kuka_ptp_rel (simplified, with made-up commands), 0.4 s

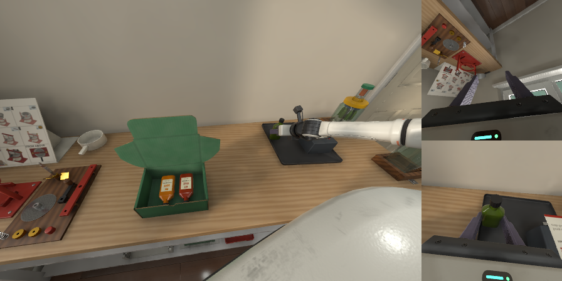R joints 84 89 -115 93 -150 27 77, 501 -635 57, 66 -33 -67, -44 -90 0, 55. L joints 137 102 -98 136 -115 111 -116, 347 522 349, 50 50 -71, -71 71 0, 80. Torso joints 395. Base. Head -27 43. Camera 144 -38 549, 65 -33 -69, -46 -89 0

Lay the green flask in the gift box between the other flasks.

R: PTP_REL {A1 0.79, A2 0.90, A3 0.90, A4 0.88, A5 2.48, A6 0.96, A7 -3.10}
R: GRIP(44.9)
L: PTP_REL {A1 0.00, A2 0.08, A3 0.00, A4 0.03, A5 -0.02, A6 -0.02, A7 -0.04}
